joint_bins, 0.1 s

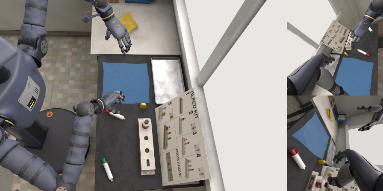R joints 73 25 -68 119 46 -67 -6, 510 52 1003, 63 2 -78, 10 99 10, 50, tips 15 14 125, 24 79 125, 7 79 126, -10 40 66, -21 40 59. L joints 5 125 10 114 133 -52 -9, 442 311 1133, 0 0 -100, -85 52 0, 96, tips 15 12 123, 21 -106 124, 4 -106 125, -13 -107 122, -28 -104 102. Torso joints 629. Base. Camera 578 -375 1995, 4 45 -89, 99 13 11

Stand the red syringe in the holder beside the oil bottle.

120 125 123 129 118 123 140 106 128 135 127 128 125 128 128 125 127 128 129 126 128 128 127 128 128 128 128 128 128 128 255 128 128 128 128 128 128 128 128 128 128 128 128 128 128 128 128 128 128 128
